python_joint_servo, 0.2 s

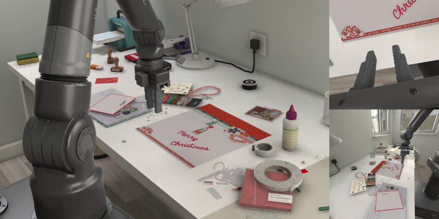R joints -23 20 2 122 -1 38 32, 466 191 120, 0 0 -100, -11 -99 0, 30. Camera -360 -784 702, 60 68 -42, 73 -68 -5
arm.servo_j([-0.410, 0.341, 0.027, 2.130, -0.022, 0.671, 0.562])
arm.gripper.move(0.030)

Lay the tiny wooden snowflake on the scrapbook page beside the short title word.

arm.servo_j([-0.517, 0.346, 0.038, 2.168, -0.029, 0.630, 0.713])
